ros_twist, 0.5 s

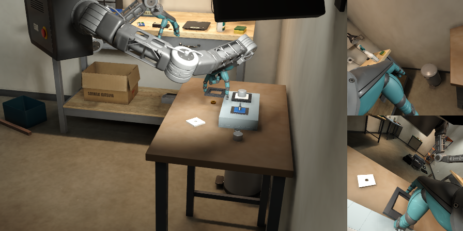R 509 -350 88, -1 -1 -100, -62 78 0, 52, tips 15 1 125, 15 93 126, 6 44 64, -10 42 56. L 631 188 186, 0 0 -100, -100 0 0, 96, tips 15 12 123, 21 -106 124, 4 -106 125, -13 -107 122. Base. Camera -580 -1599 740, 52 74 -42, 82 -57 1

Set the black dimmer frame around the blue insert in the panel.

right_twist: {linear: {x: 0.013, y: -0.221, z: 0.008}, angular: {x: -0.01, y: 0.00, z: 0.15}}
right_gripper: {position: 0.038}
right_thumb: {thumb_x: 0.000, thumb_y: 0.000, thumb_z: 0.000}
right_index: {index_x: 0.000, index_y: 0.000, index_z: 0.000}
right_middle: {middle_x: 0.000, middle_y: 0.002, middle_z: -0.001}
right_ring: {ring_x: 0.000, ring_y: 0.002, ring_z: -0.001}
left_twist: {linear: {x: 0.000, y: 0.000, z: 0.000}, angular: {x: 0.00, y: 0.00, z: 0.00}}
left_gripper: {position: 0.096}
left_thumb: {thumb_x: 0.000, thumb_y: 0.000, thumb_z: 0.000}
left_index: {index_x: 0.000, index_y: 0.000, index_z: 0.000}
left_middle: {middle_x: 0.000, middle_y: 0.000, middle_z: 0.000}
left_ring: {ring_x: 0.000, ring_y: 0.000, ring_z: 0.000}
cmd_vel: {linear: {x: 0.000, y: 0.000}, angular: {z: 0.000}}
